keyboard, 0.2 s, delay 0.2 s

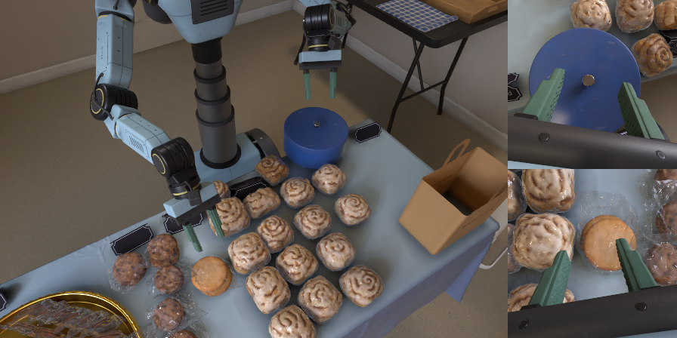R -115 697 386, 31 81 -49, -76 -10 -64, 51. L 183 615 809, 4 81 -58, -100 0 -7, 60. Camera 809, -1 76 65, 100 2 0

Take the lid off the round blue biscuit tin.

R> d5 f32 s11 i1 j1 L> a1 f28 s6 x15
